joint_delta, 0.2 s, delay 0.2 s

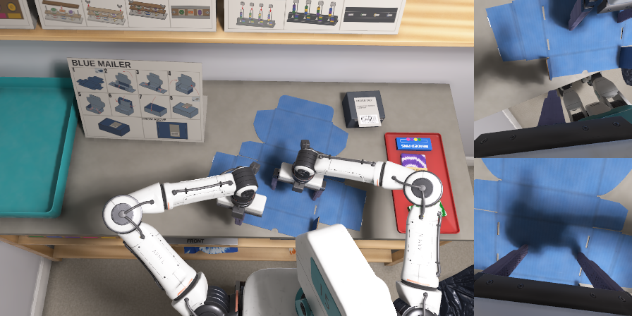R joints 109 7 -116 89 111 -68 86, 445 0 815, 0 0 -100, -23 -97 0, 128. L joints 123 46 -113 125 117 -83 58, 317 181 897, -13 3 -99, -23 -97 0, 0. Torso joints 259. Base. Camera 8 183 2127, 39 1 -92, 4 -100 1

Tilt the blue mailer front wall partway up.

R487498492497493512500501 L483498493496484511497500 T498 B500500500
